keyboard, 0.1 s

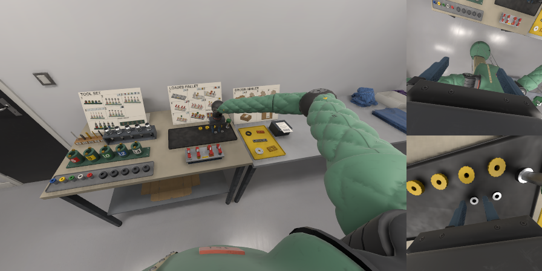R 98 711 755, 0 100 0, 98 0 19, 38. L -320 -130 225, 0 100 0, 98 0 17, 110. Base. Head -10 45. Camera 740, 0 71 70, 100 0 0

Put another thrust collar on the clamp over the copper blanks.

R> d1 f1
